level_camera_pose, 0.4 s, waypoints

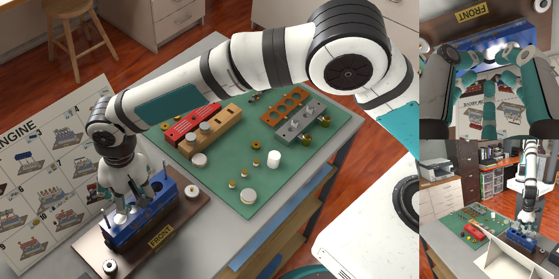R -169 795 475, 0 100 0, -91 0 40, 36, tips 0 -25 147, 24 -8 146, 15 21 147, -15 21 147, -25 -8 147. Base. Camera 951, 1 78 63, 100 -1 0
R458699369500600500409500540036t500500500i500500500m500500500r500500500l500500500 B500500500

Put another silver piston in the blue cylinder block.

R458694369500600500408500540036t500499500m501501500l501500500
